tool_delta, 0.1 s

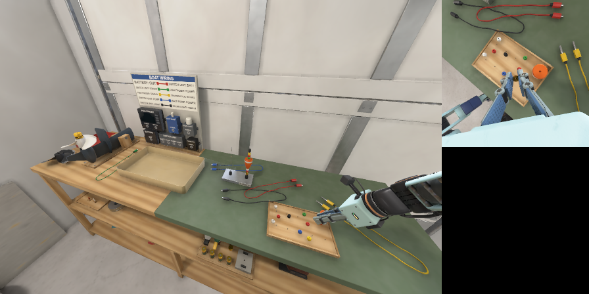R 371 509 324, -24 90 37, 84 0 54, 15. Camera 616, 0 53 85, 100 0 0

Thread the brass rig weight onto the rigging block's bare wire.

R552487503497500506495
